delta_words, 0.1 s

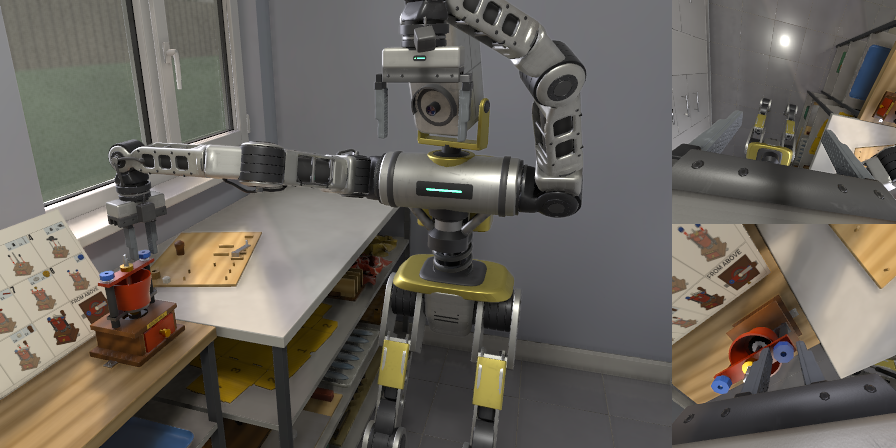R -430 428 1076, 0 100 0, 63 0 78, 35. L 125 139 808, 0 100 0, -93 0 36, 110. Base. Camera 624, -1 33 94, 100 3 0

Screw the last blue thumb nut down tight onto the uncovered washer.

R right 0 ccw 26 L right 0 B500500500
